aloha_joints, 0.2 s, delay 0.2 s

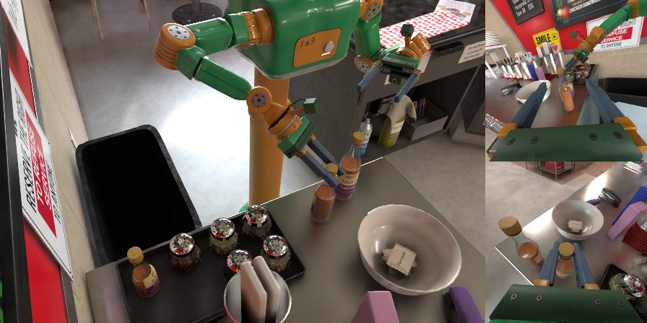R joints -48 114 35 122 -120 17 42, 458 -150 150, 68 46 -57, 56 -83 -1, 25. L joints -8 21 19 142 -86 70 -45, 323 55 212, 46 -89 -7, -89 -45 -12, 80. Torso joints 884. Camera 851 -549 760, -62 29 -73, 43 90 -1
[-0.146, 0.359, 0.330, 2.475, -1.508, 1.217, -0.780, 1.00, -0.843, 1.983, 0.607, 2.123, -2.100, 0.298, 0.736, 0.31, 0.884]

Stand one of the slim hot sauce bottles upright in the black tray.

[-0.151, 0.358, 0.334, 2.482, -1.507, 1.217, -0.779, 1.00, -0.487, 2.034, 0.491, 2.124, -1.640, 0.400, 0.482, 0.00, 0.884]
